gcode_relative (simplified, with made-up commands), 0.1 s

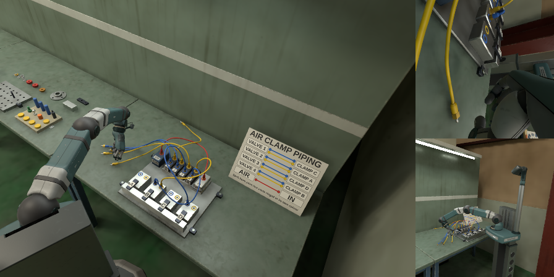R 424 -348 70, 9 52 -85, -98 17 0, 15, tips 18 26 106, 17 68 108, 7 44 74. Base. Camera -568 -117 1156, 54 -48 -70, -60 -80 9

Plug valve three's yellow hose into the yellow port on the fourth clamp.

G91 G1 X-0.3 Y0.1 Z-10.6 A0.0 B0.0 C0.0 S15.1
